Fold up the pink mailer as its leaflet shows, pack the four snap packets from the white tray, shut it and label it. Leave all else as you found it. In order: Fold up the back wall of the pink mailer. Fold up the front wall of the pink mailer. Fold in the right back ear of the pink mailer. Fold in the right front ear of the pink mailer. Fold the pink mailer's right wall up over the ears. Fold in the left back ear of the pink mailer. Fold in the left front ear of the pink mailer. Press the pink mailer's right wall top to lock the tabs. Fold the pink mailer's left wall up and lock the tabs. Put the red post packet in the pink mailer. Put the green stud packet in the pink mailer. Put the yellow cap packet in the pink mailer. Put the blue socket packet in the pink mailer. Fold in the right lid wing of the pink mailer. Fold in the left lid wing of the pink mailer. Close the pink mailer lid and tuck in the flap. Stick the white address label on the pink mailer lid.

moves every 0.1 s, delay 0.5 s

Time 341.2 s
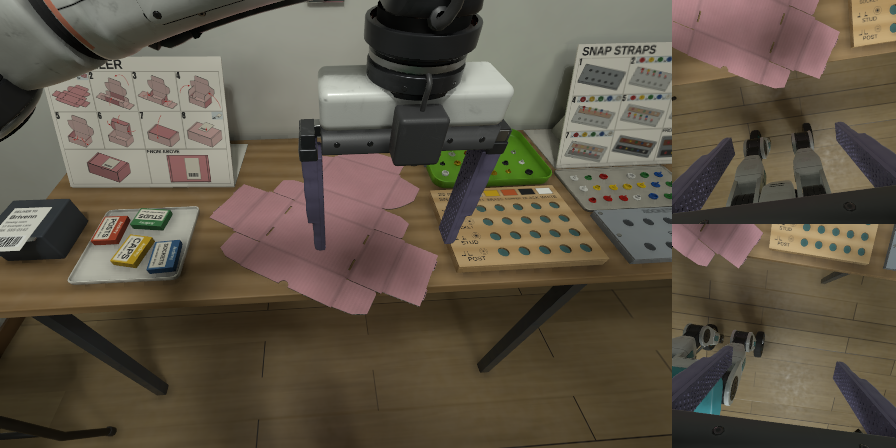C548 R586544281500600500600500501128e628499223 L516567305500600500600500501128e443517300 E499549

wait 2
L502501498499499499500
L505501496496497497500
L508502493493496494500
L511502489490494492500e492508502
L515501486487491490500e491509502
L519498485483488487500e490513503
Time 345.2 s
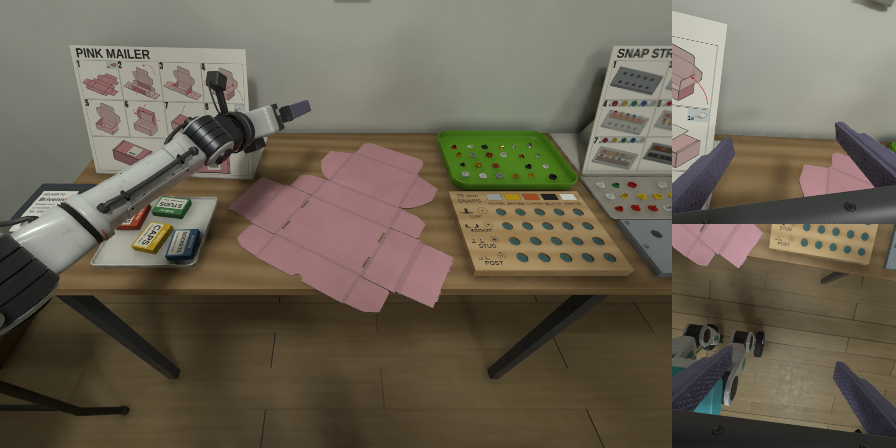C549 R587544279500600500600500499128e628499220 L467596416525538589588452496128e413569291 E500549

L495511490488485483500e500498501
L495509491490487486500e500499501
L496508491491488488500
L497507492492490489500e500500500
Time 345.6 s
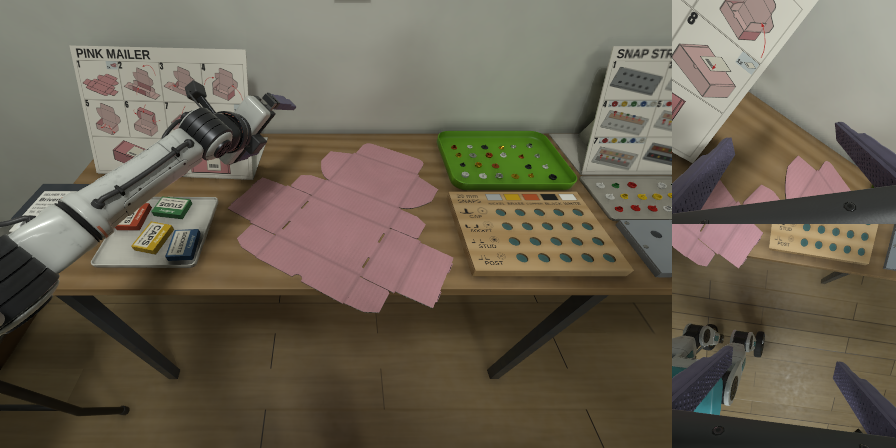C549 R587544279500600500600500499128e628499220 L463602413519551584561427531128e413569291 E500549

L498506494494492491500e499499500
L498504495495493493500e499499500
L499503496496495495500
L499501498498497497500
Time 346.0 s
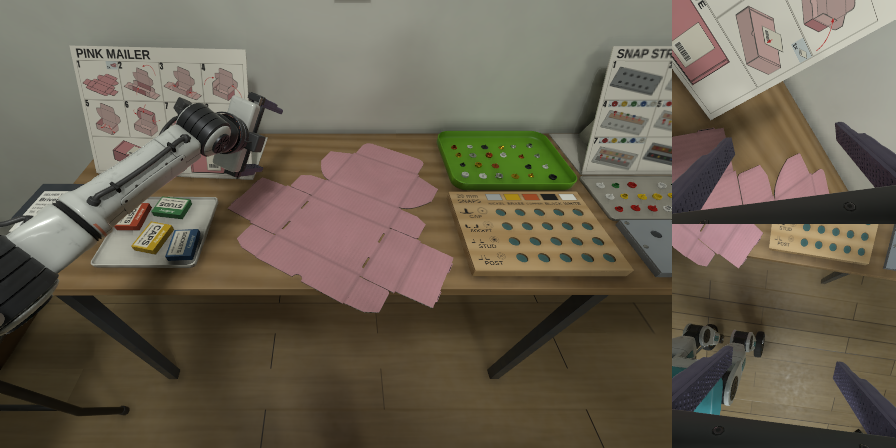C549 R587544279500600500600500499128e628499220 L460607409515561578532423555128e413569291 E500549

hold
L500501499
hold
hold
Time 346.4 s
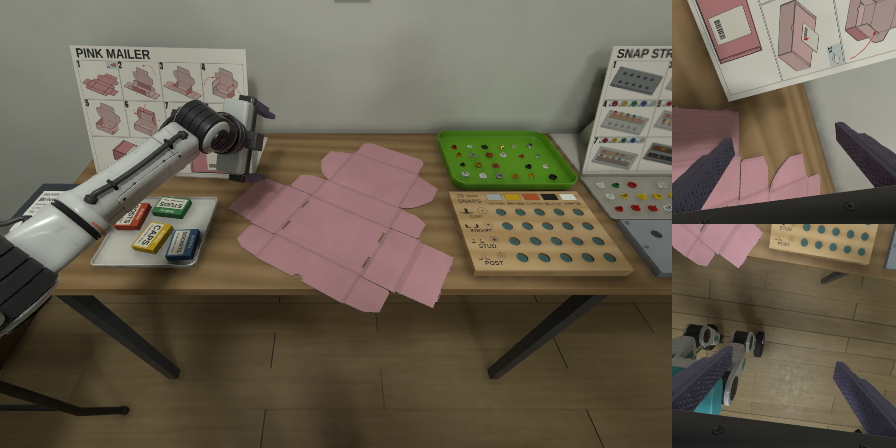C549 R587544279500600500600500499128e628499220 L459609406514566574515425565128e413569291 E500549

hold
hold
R498501501500501502500
R495502503500502504500
R491504504501504507500e503506499
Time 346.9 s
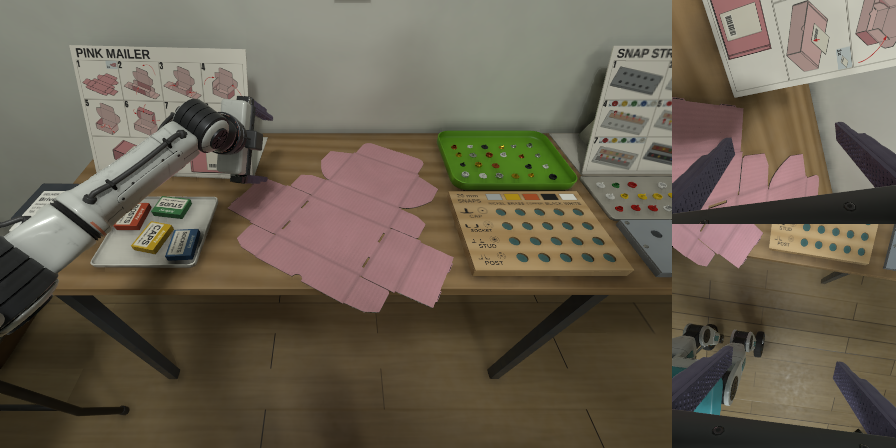C549 R587544279500600500600500499128e628499220 L459609405514567573513426566128e413569291 E500549

R487505506501506511500e504509498
R483505508501508514500e505511499
R480505511500510516500e507514500
R476504513500511519500e507517500
R473502515499513522500e508520500
R471498518498515525500e508522502
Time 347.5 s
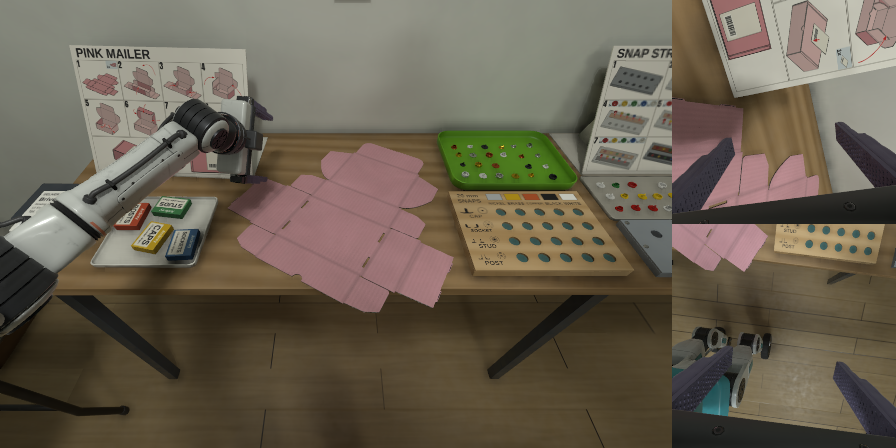C549 R584545280491600501599509495128e629501220 L459609405514567573513426566128e413569291 E500549

R469494522496516528500e508524504
R467490525494517530500e508527506
R468486529492519531500e507528507
R470482532489520533500e506530509
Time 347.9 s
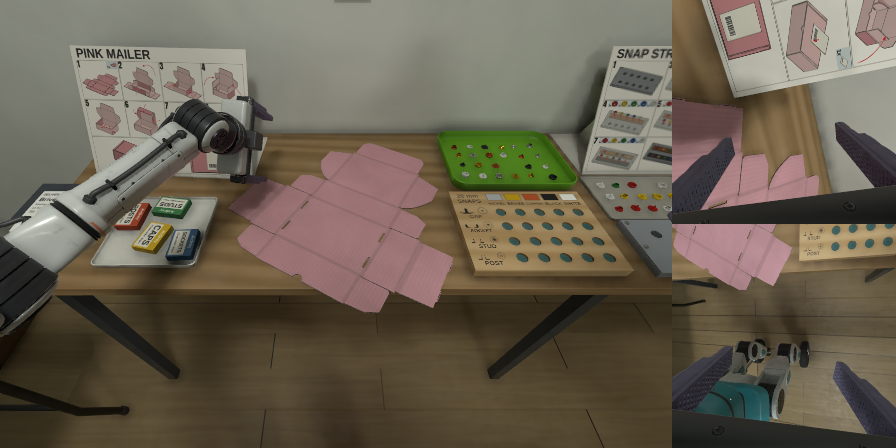C549 R575547286466594504592534480128e632508220 L459609405514567573513426566128e413569291 E500549

R473479536486520535500e505532512
R476477541483520536500
R480478545479519536500
R484482549475518536500e500530521
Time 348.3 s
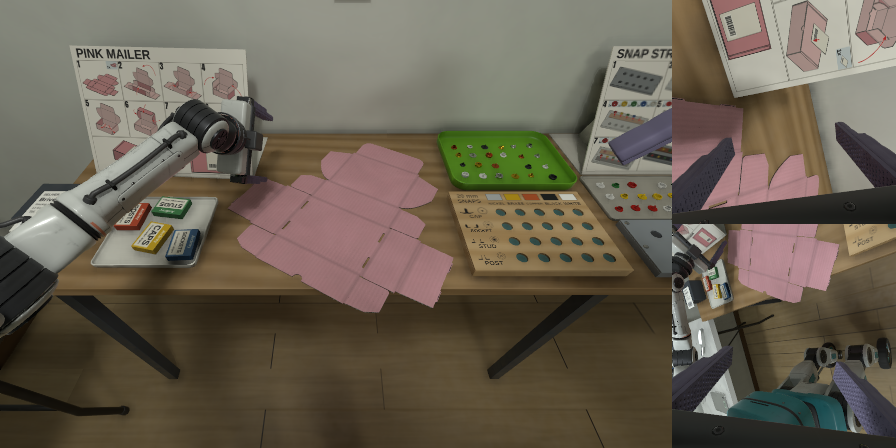C549 R561544296431572511561565455128e635519222 L459609405514567573513426566128e413569291 E500549

R488488553472518536500e498528523
R489495555469517534500e495523526
R488505556466515533500e493523528
R486517557464514531500e491519530
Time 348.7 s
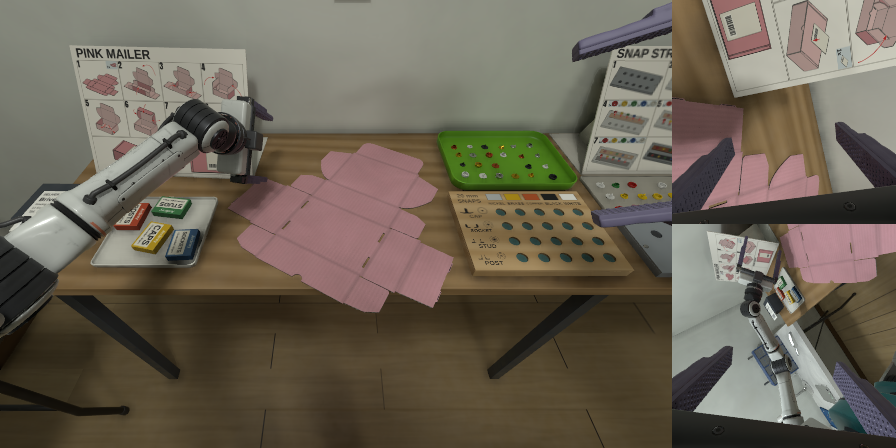C549 R549535312408532524506569428128e637533229 L459609405514567573513426566128e413569291 E500549

R484530555462514528500e488518532
R479542551460513525500e486516533
R475553545459512521500e484512534
R472562539458513518500e482508535
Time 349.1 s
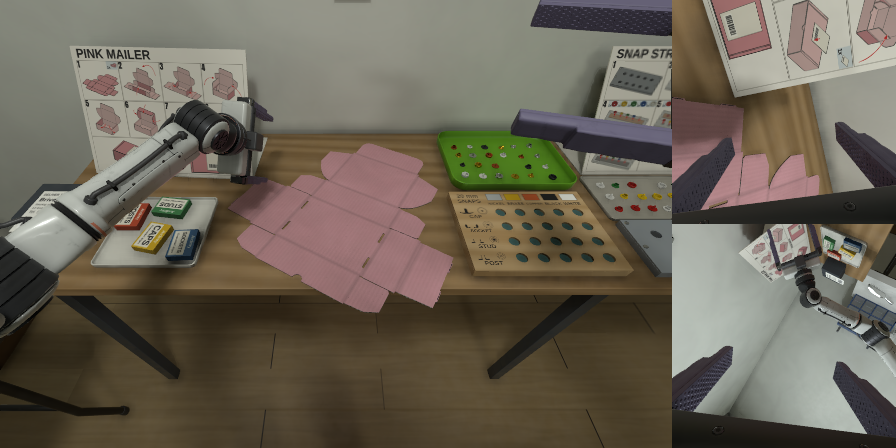C549 R544531335409497541459521411128e635545241 L459609405514567573513426566128e413569291 E500549

R476565532459515515500
R488561526463518512500
R502550521467521510500
R513542515471523509500
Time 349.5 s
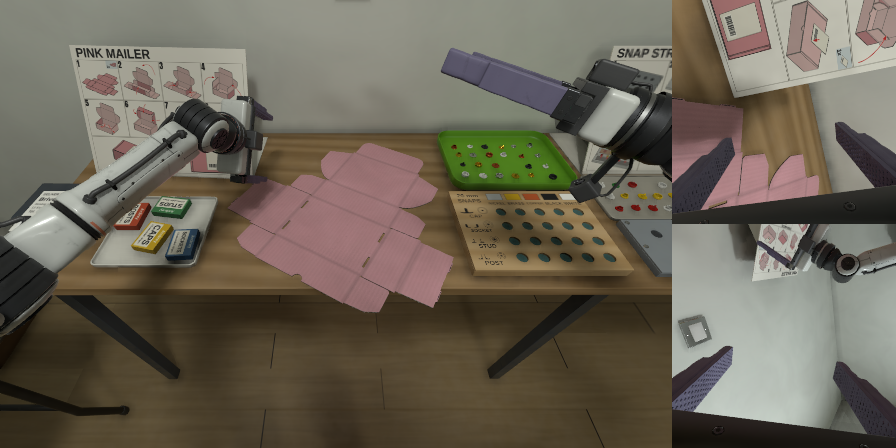C549 R535546359422492562449451429128e629551256 L459609405514567573513426566128e413569291 E500549

R518537510474523508500
R520536504476523507500e492501510
R520533499478523506500e492499510
R520532493479522504500e493499509
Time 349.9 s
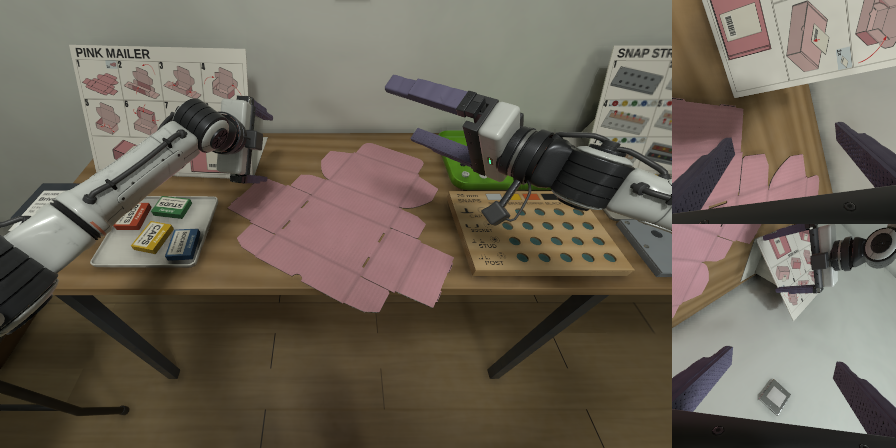C549 R527572372438517576455413482128e621553268 L459609405514567573513426566128e413569291 E500549

R520531488481521503500e493501508
R519528486483520502500
R518524484484518502500
R517520482486517501500
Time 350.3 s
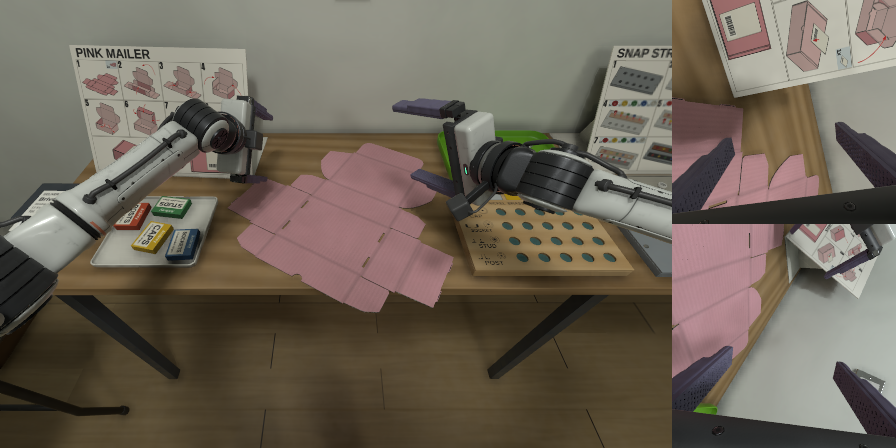C549 R535589375462542582469410531128e618554272 L459609405514567573513426566128e413569291 E500549

R516518481488516500500
R514515482489514499500
R513512483490512499500
R512509485492511499500
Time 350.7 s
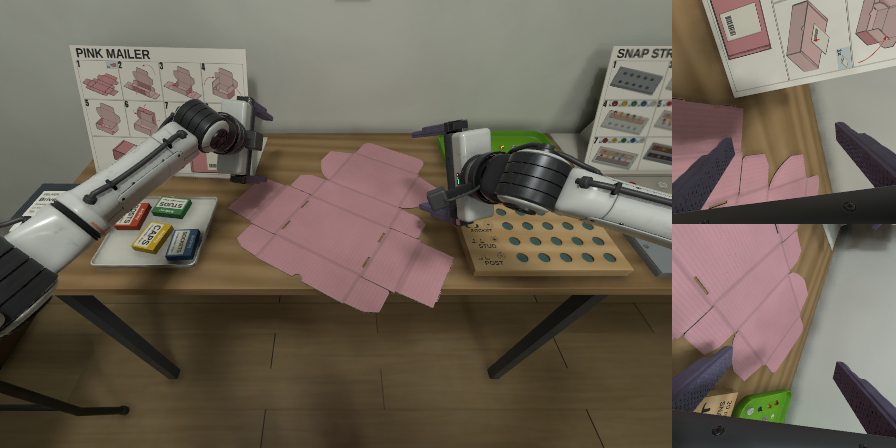C549 R543602370484563576489422562128e615555275 L459609405514567573513426566128e413569291 E500549

R509507487494509499500
R507505489495507499500
R505504492496505499500
R503502495498503499500
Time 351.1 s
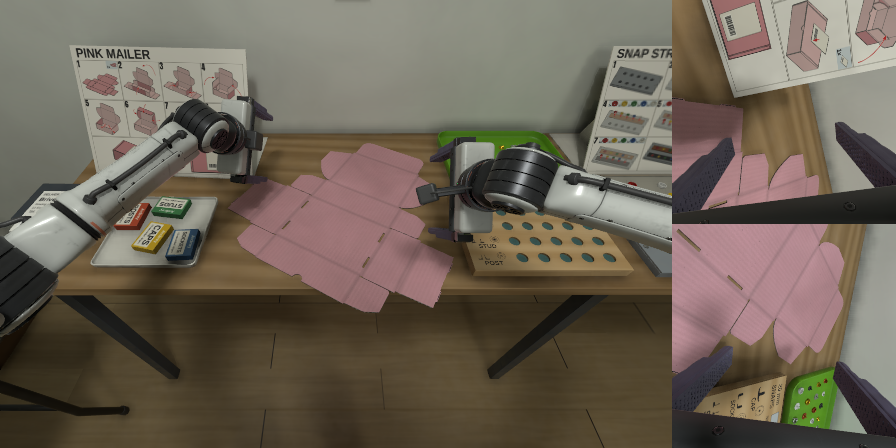C549 R550609362500576565505435576128e613555277 L459609405514567573513426566128e413569291 E500549

R502501498
hold
hold
hold
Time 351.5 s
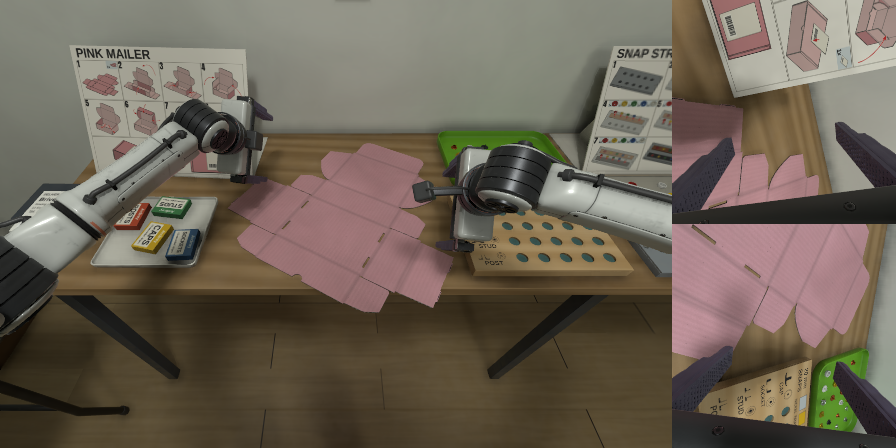C549 R554612356509581558514442580128e612556278 L459609405514567573513426566128e413569291 E500549

R501504501500500500460 L501504502500499500460
R501508502500500500460 L502509504500499500460
R501512502500500500460 L504514506500500500460
R502514503 L505517507
R503516504500500500460 L504518508500500500460
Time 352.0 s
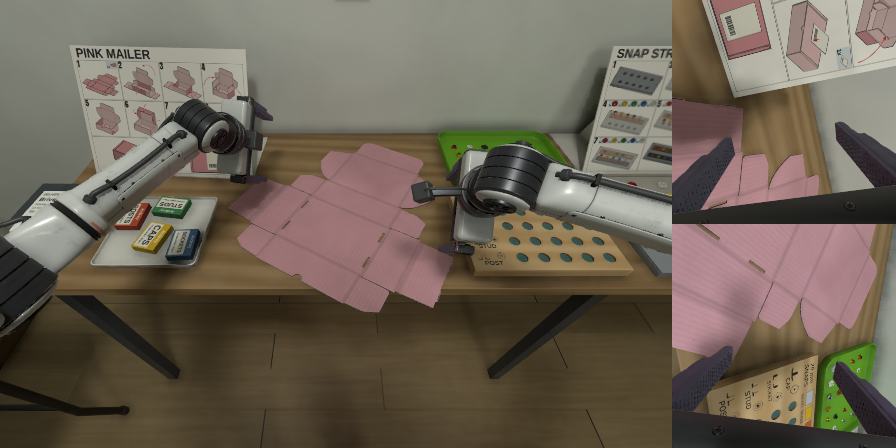C549 R554612355510582557515442580128e612556278 L459609405514567573513426566128e413569291 E500549

R502516503500500500460e498502501 L504518508500500500460
R502516503500500500460 L504518508500500500460
R501515504500500500460 L505518507500500500460
R502516503500500500460 L505517507500500500460
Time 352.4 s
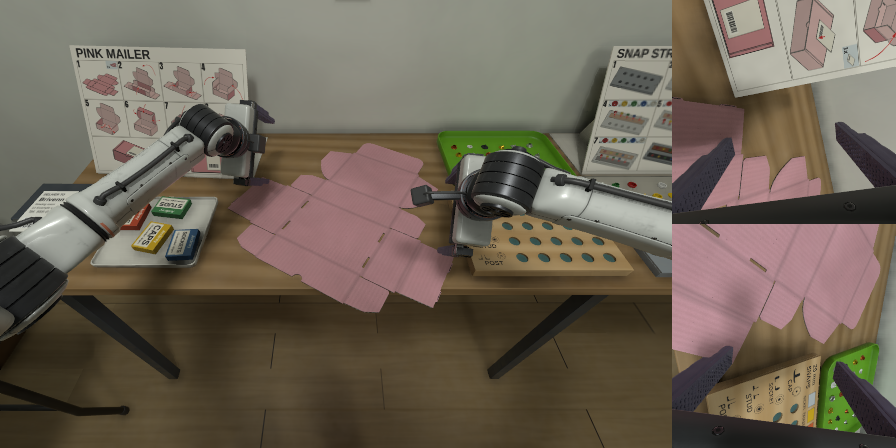C549 R555616356510582557515443580108e612558278 L460614407514567573512426566110e417570292 E500549

R502516503500500500460 L504518507
R501520501500500500460 L501521504
R499524498500500500474 L499524499
R499521497 L498522497
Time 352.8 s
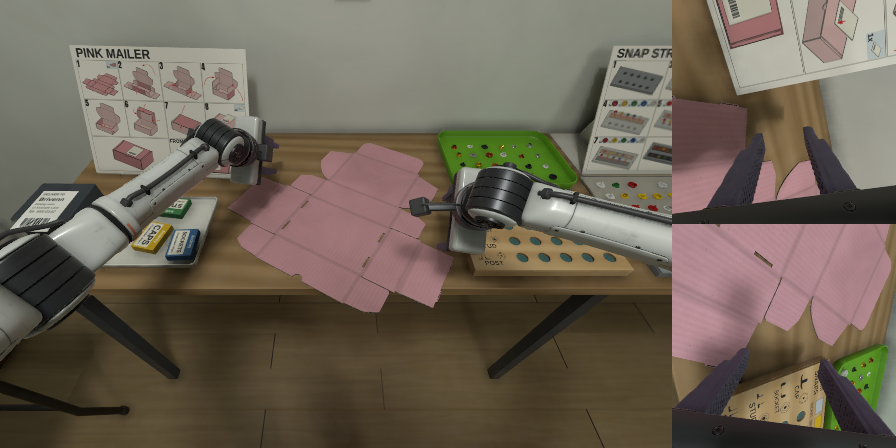C549 R556623358511582556515443580076e611559278 L462622411514567573512426566030e424571293 E500549

R498515498 L499515498
R500507500 L500508500
hold
hold
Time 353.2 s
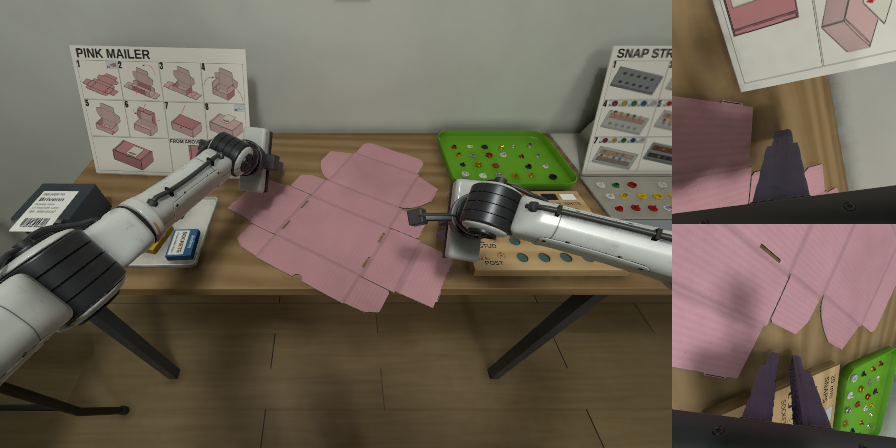C549 R556632358511582556515443581000e609563277 L463631413514567573512426566000e431572294 E500549

R496505495 L497505495
R494503491 L494502489e478507493
R494502490498498500500 L491502483498498501500e474508491
R497502492498497500500 L489502478497497501500e475509489
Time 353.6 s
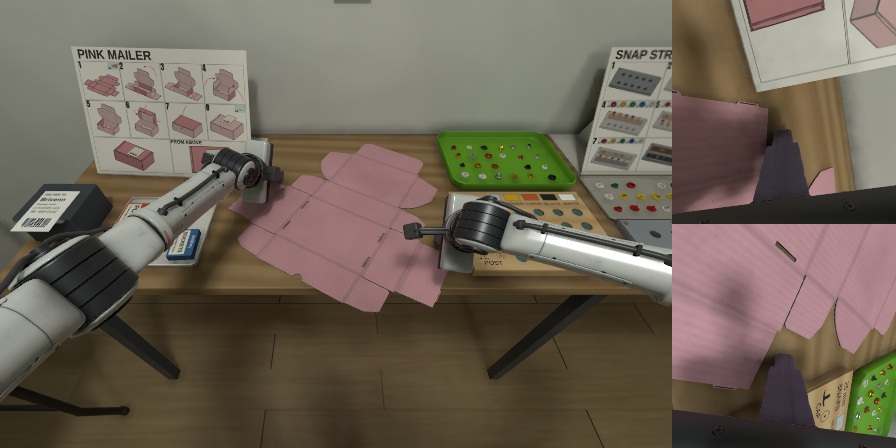C548 R556635359511581557515442580000e609565278 L463634413514566574512425565000e432573294 E500549

R500502496499497500500 L488502473496497501500e472510485
R502502498499497500500 L487503467495497500500e470510483
R503502499499496500500 L485504461494496500500e469509480
R504502499499496500500 L485504457493496501500e470508479
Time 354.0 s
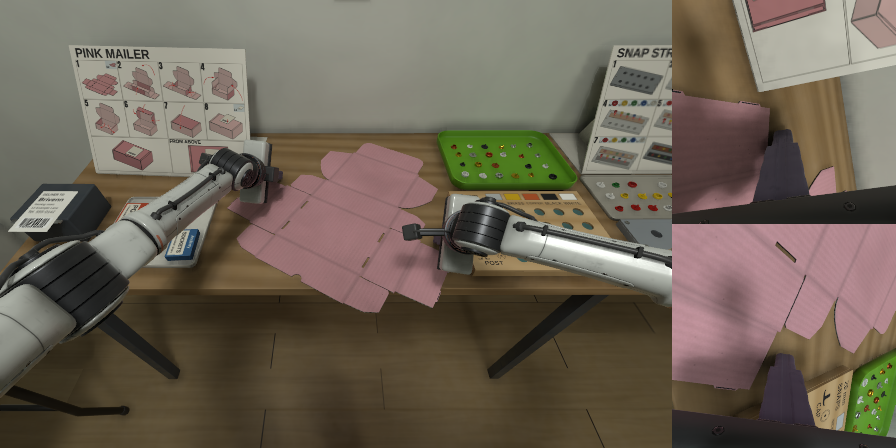C549 R555635356511581557515442580000e609565277 L462634410513567573512425566000e425575291 E500549

R503502499499496500500 L485505454493496501500e471507478
R503502500499496499500 L486505453493495501500e473505479
R501502500500496499500 L487505452492495501500e475503480
R500502500500496499500 L488505453492496501500e478502480
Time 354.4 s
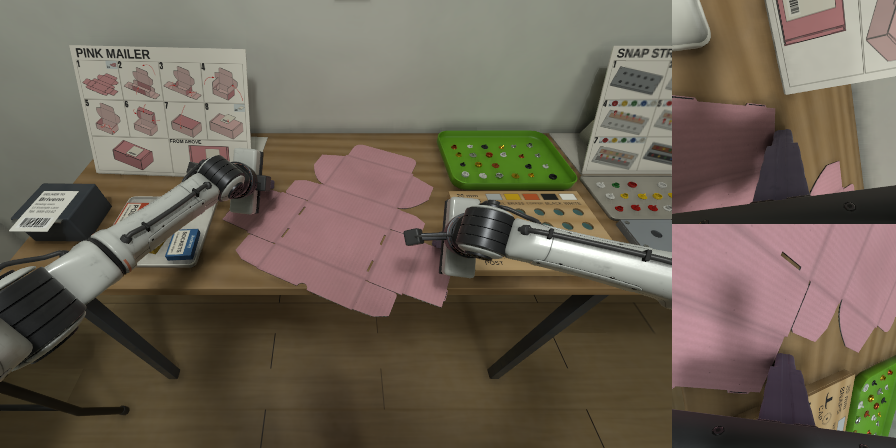C548 R555635356508582557511442581000e611564276 L457634398510570571509428569000e412579284 E500549

R499502500499497500500 L490505456493496501500e481501481
R498502500499497500500 L492505460494496500500e484500484
R497502500500497500500 L494505466495497500500
R496500500 L495502474495498501500
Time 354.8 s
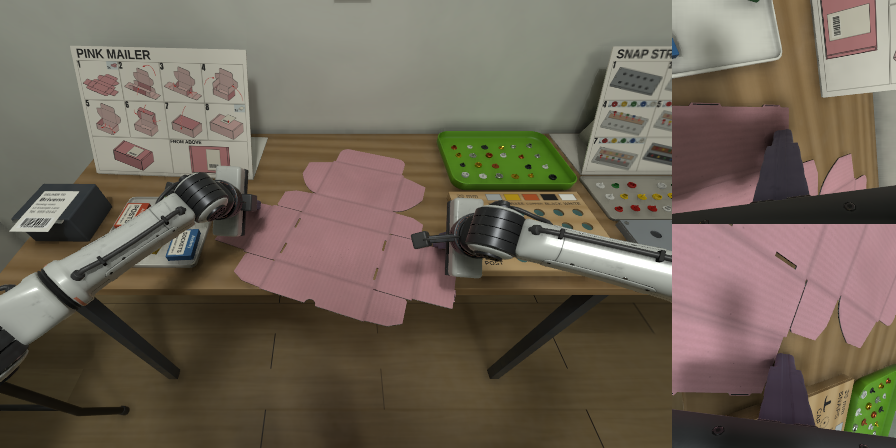C548 R555635356504582557506443582000e613563274 L451634379505575566505434575000e400581275 E500549

R494489501499498500500 L498490488
R490478501 L501477501497500498500
R477481486498500500500 L506477503492503488500
R461493468496500500500 L510487499485506478540
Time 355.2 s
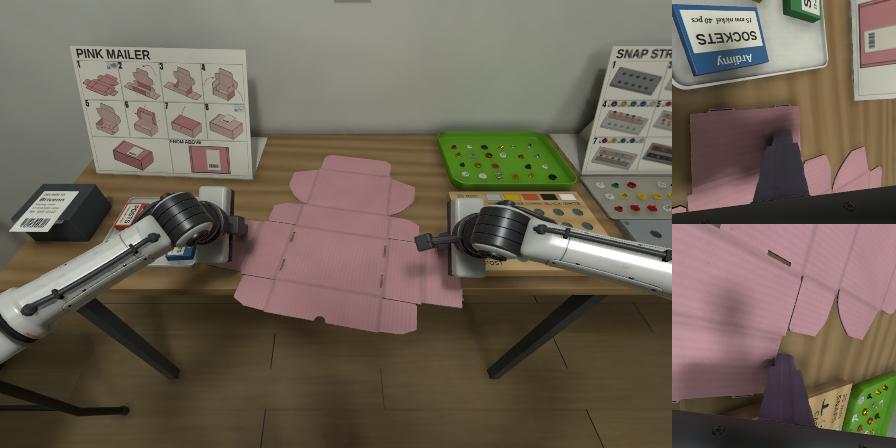C548 R555635356502582557502443582000e613562274 L447634362501580560501440580000e393582267 E500549

R454499461496500500500 L512491498483507472540
R454501460496500500500e475510516 L513490498482508471540
R454502459495501500500e470510518 L514489496482508471540
R454502461495500500500 L515487496482508470540
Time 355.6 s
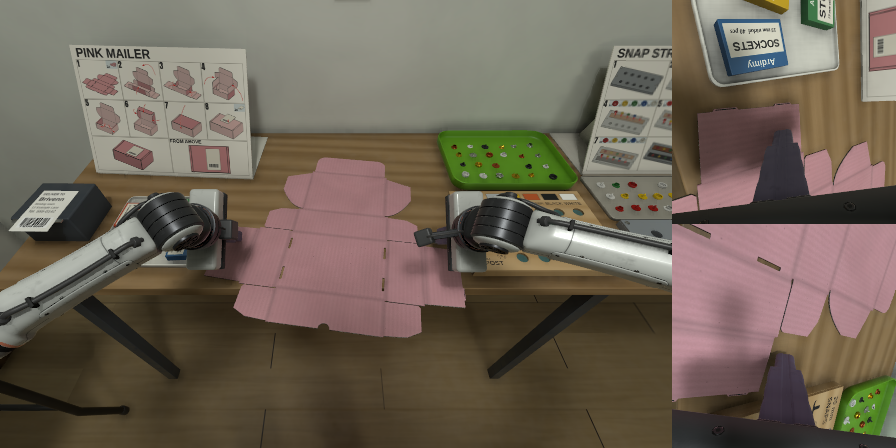C549 R551629355501582557500443582000e612561276 L447628358504583556499444583000e391579268 E500549

R452505465496500500500 L514486496482508470540
R451507471497500500500 L513485497483507472540
R457509483 L511488497486506476540
R467509495499500500500 L508491498490505482538
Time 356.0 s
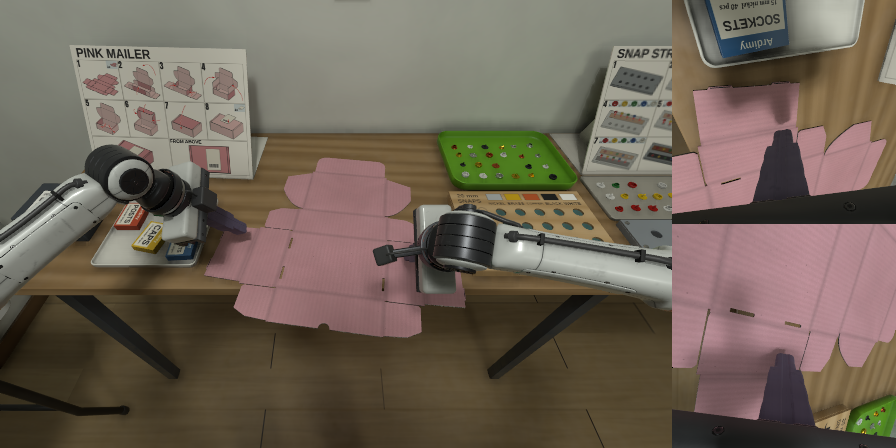C549 R531629338500586552500448586000e601566283 L452624357543585530492471595016e390576271 E500549

R482506500 L504495499495502491500
R494502500 L501499500498500498500
L499501499
hold
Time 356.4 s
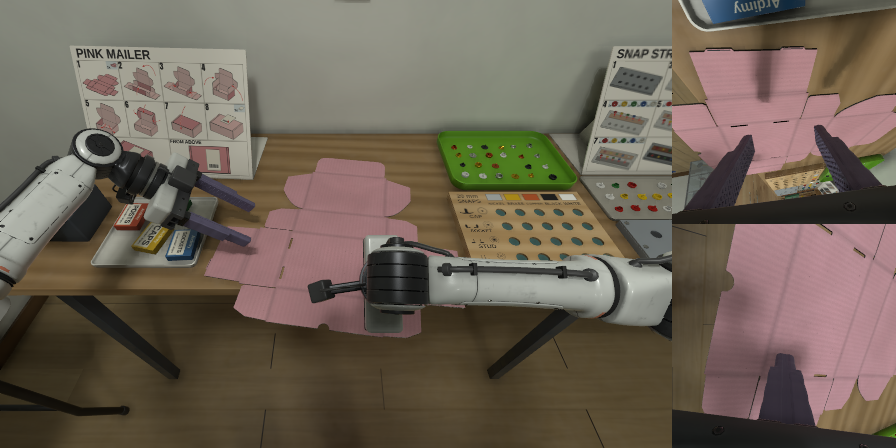C549 R510631324500588547500453588000e583573288 L458618355578563503496500600095e400576280 E500549

L498503500
L491512501
L483521502
L480526503
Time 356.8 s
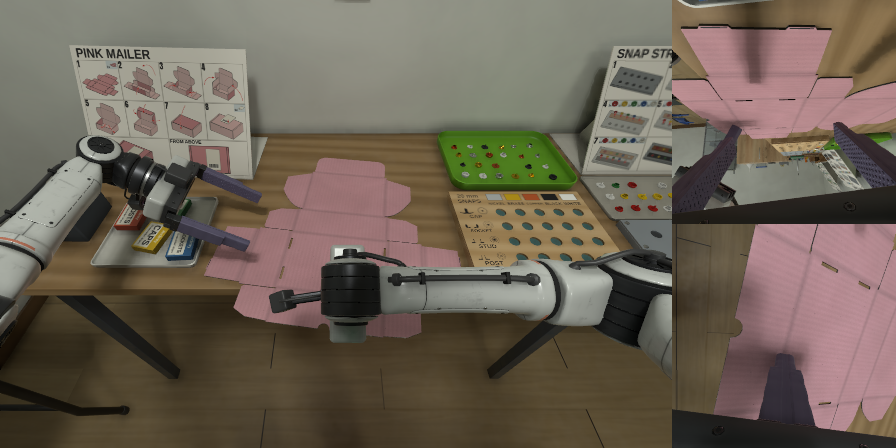C549 R504633324501588547501453588000e578574289 L460616355585553496500507600124e403575282 E500549

L481526502
L487523500
L494520499
L498515499
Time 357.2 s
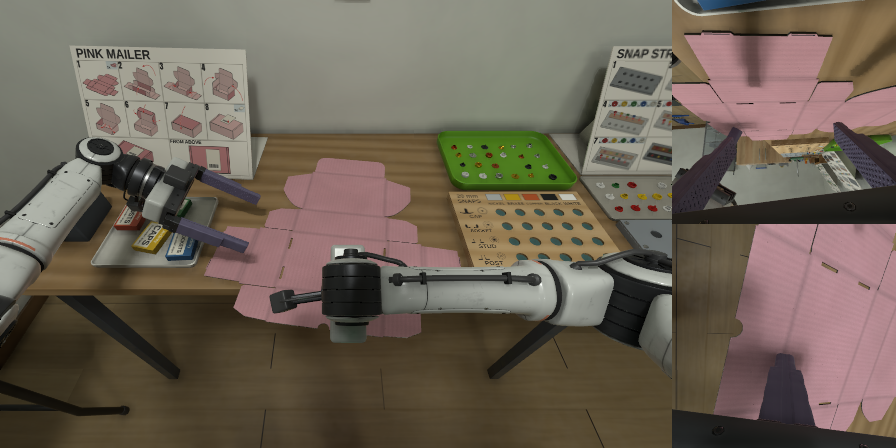C549 R504633324500588547501453588000e579574289 L457619355585553496500507600124e405574284 E500549

L499511499
L499507496e495508494
L500505491e480522479
L498504484
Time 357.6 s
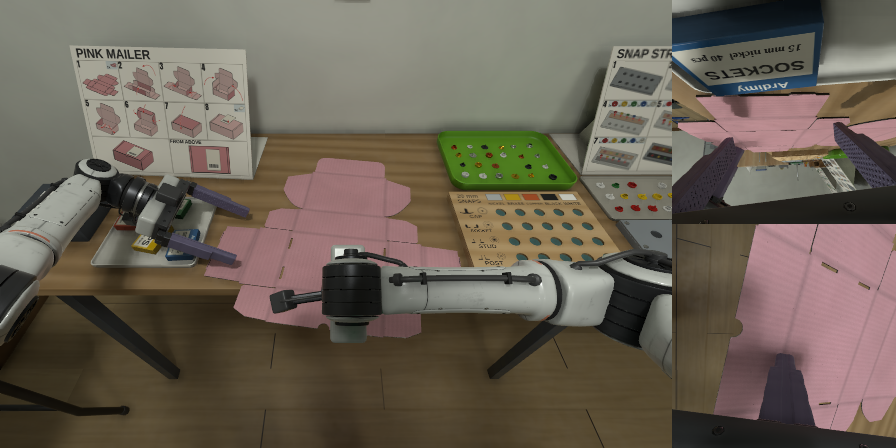C549 R504633323500588547501453588000e579574289 L450630355585552496500507600124e411570290 E500549

L497504479
L496503476
L496503476
L496503477
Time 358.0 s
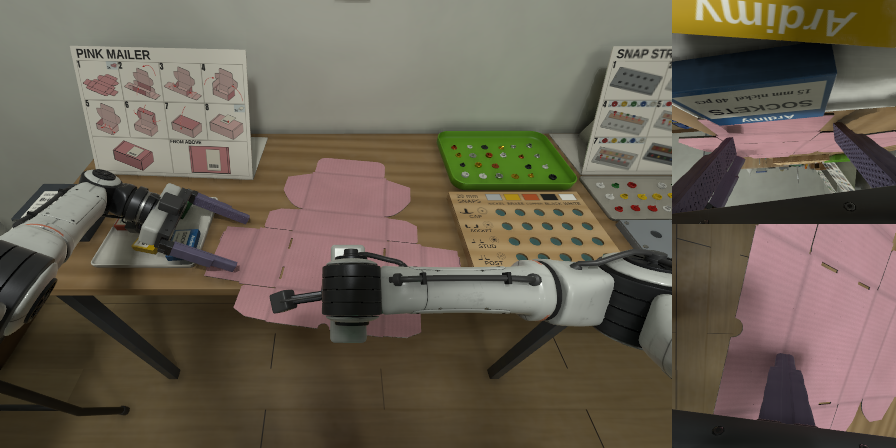C548 R504633324500588547501453588000e579574289 L450633355585553497500506600125e409573287 E500549

L496503478
L496503481
L497503485
L498503490
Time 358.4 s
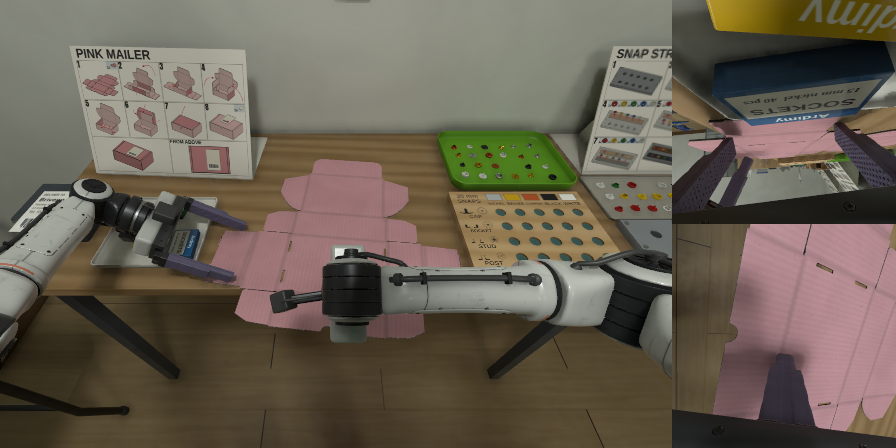C549 R504633324500588547501453588000e579574289 L449633347585553498499505600125e399580275 E500549

L499500495
L501490501
L504477510
L515468524
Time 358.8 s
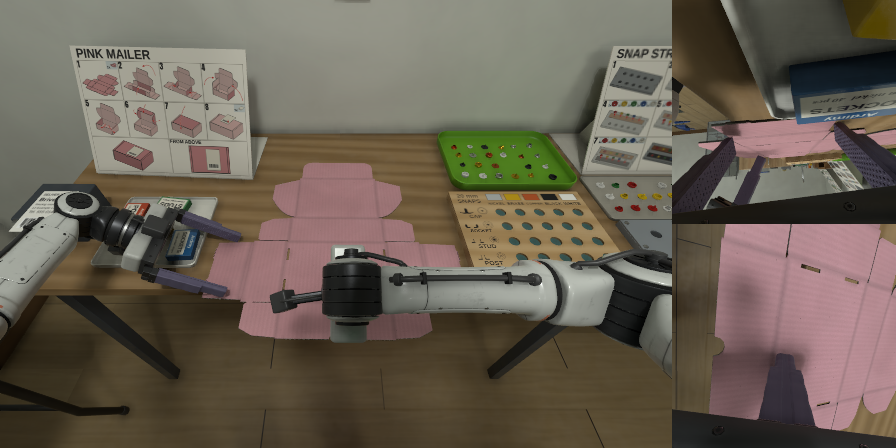C548 R504633324500588547501453588000e579574289 L447633340585552498499504600124e394583267 E500549

L525468533
L526474532
L520480524
L510490513
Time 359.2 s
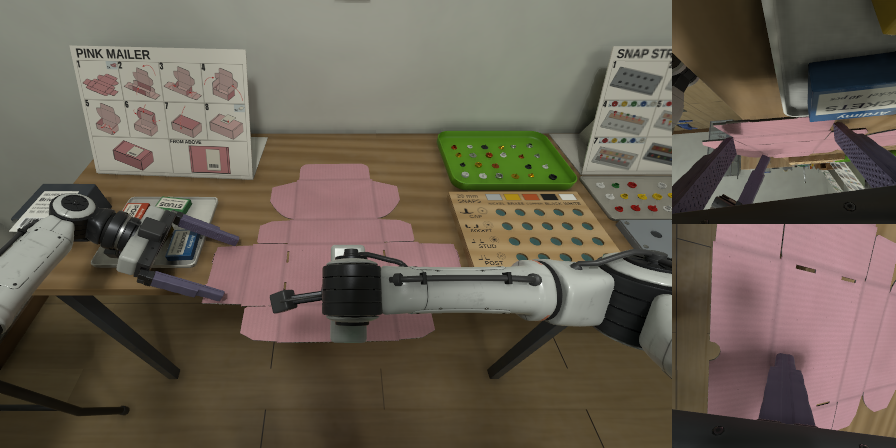C549 R504633323500588547501453588000e579574289 L448630340585553497500507600124e394582269 E500549

L503497504
hold
hold
R501505500500499500500
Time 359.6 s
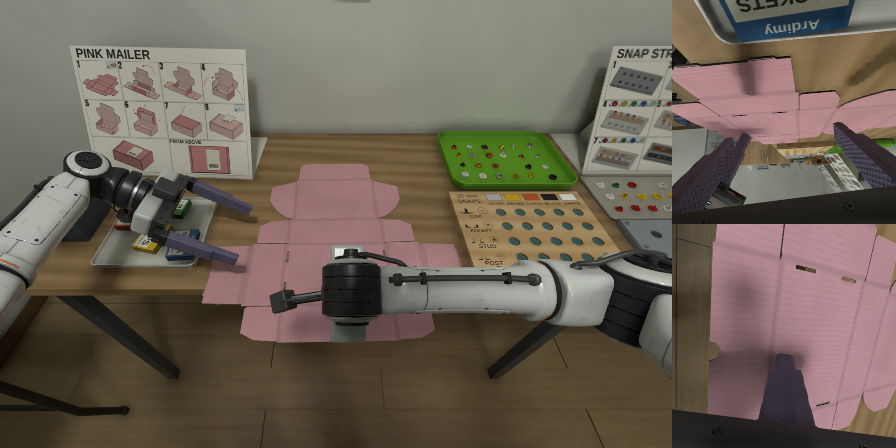C549 R504633323500588547501453588000e578574289 L457617353585553496500507600124e403575281 E500549

R502510500500498500500
R501510500
R501508500 L501502501
R501508500 L504513503500499500500
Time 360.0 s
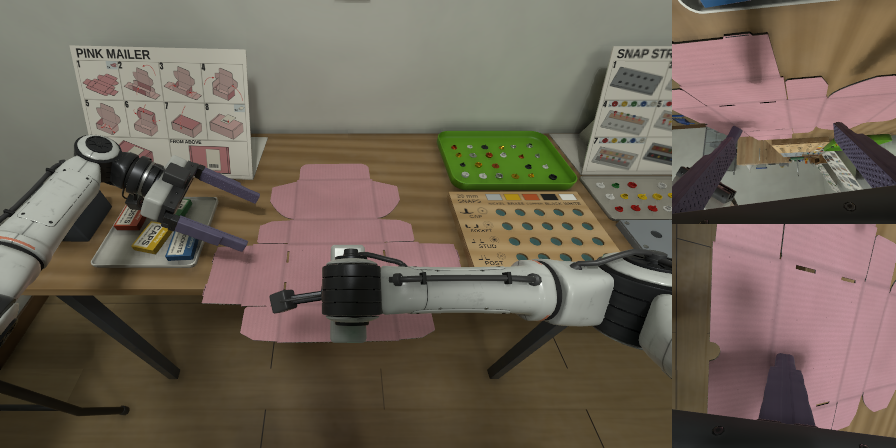C549 R504633324500588547501453588000e579574289 L459616355585553496500507600124e404575282 E500549

R501506500 L507524504
R500504500 L508529503500499500500
L510526502
L519517501
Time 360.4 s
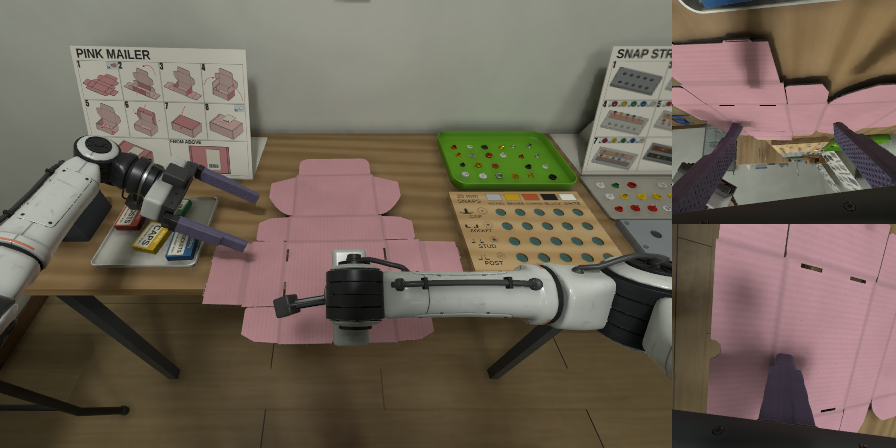C548 R504636324499588547499453588000e580575288 L459616355585553496500507600124e404575283 E500549

L529508501
L532503501
L531500501e506505500
R500502500 L520492500e498502498
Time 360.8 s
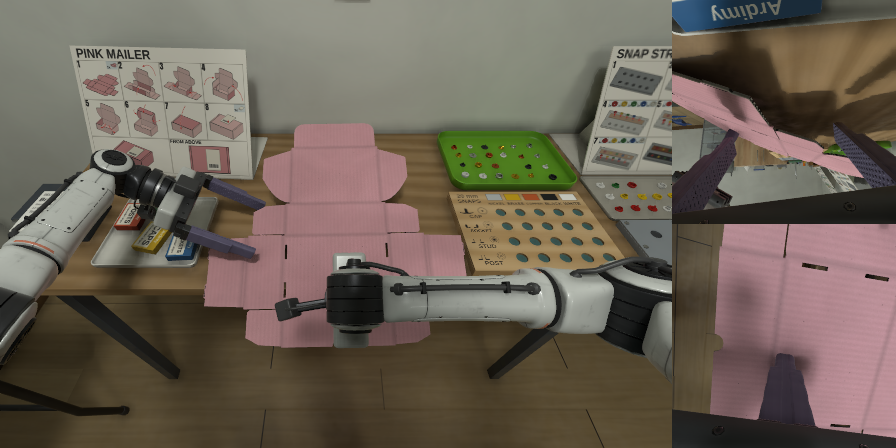C549 R504638324500588547499453588000e579576288 L462626356585553497499507600124e409577284 E500549

R500500500 L507486499
R500489500 L500489499
R499478505 L499496499
R492475529e491482513
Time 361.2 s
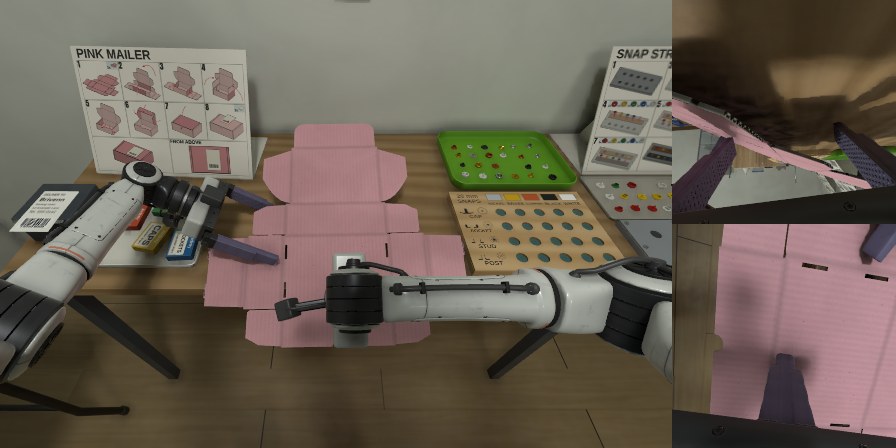C548 R504638324500588547499453588000e579576288 L474629357585553498498507600124e414580284 E500549

R485480552
R482491560
R483504552 L500500500
R490513531 L501499495
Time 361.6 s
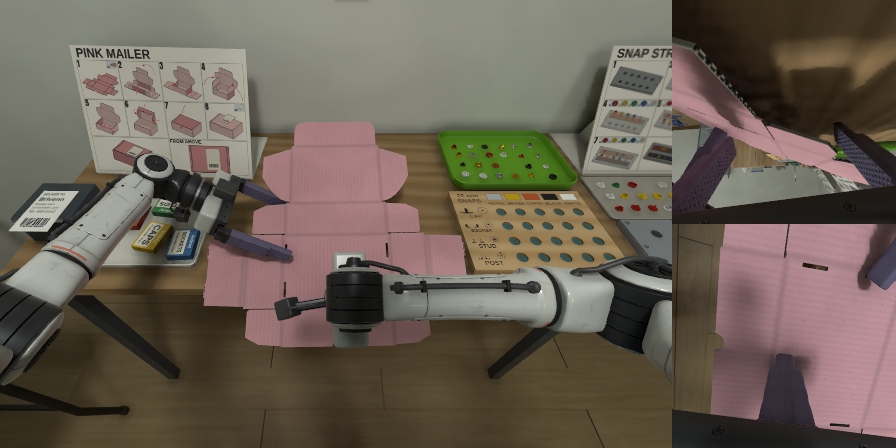C549 R504634324500588547499453588000e580574289 L477625356585553498498507600124e412579283 E500549

R496517511 L502499491
R499519504 L503499489
R500520502 L504500491501502500460
R499515501 L504502500503502501460
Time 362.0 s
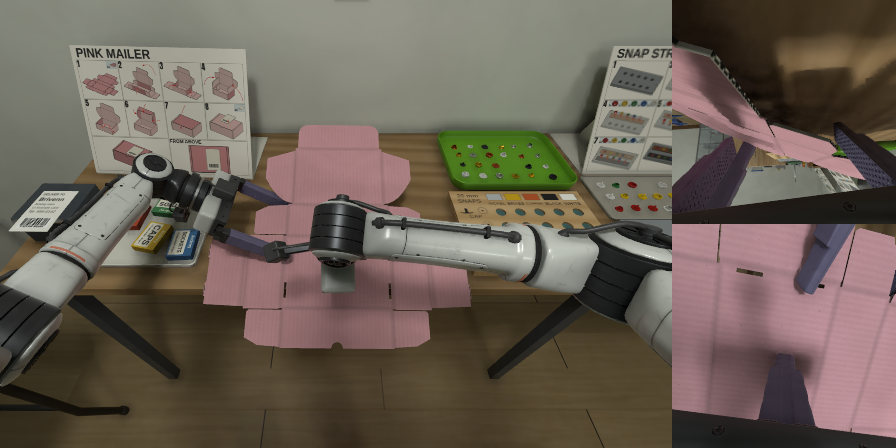C549 R498629345500589546499454589000e569567295 L477625356585553498498507600124e412579283 E500549

L503504507505501501460
L502505505505501501500
L502506496503502502460
L502510487502502502460
